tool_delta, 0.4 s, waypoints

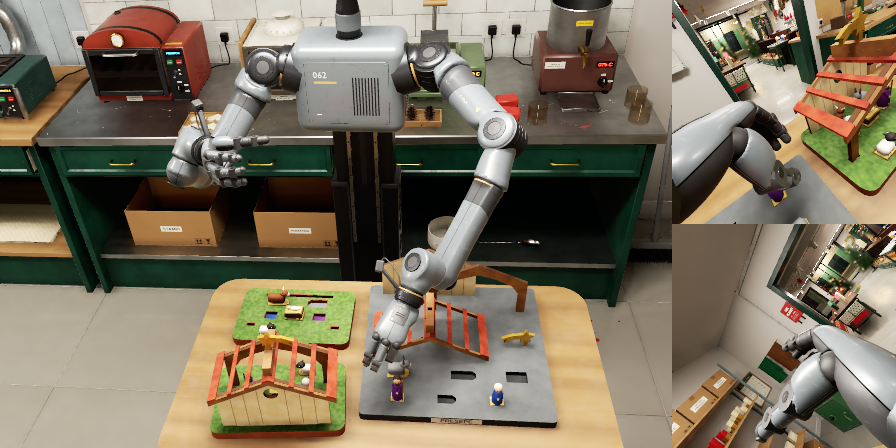R -211 649 1096, 94 -17 -29, -31 -13 -94, 96, tips 17 -13 122, 29 106 123, 6 107 125, -18 107 121. L 6 1118 989, -33 94 -4, 33 16 93, 37, tips 17 -20 123, 26 -73 125, 6 -73 124, -13 -40 66. Base. Camera 1251, -4 60 80, 100 7 0

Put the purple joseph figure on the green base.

R500500500 L441489504501500505499t500500500i500500500m500500500r500500500
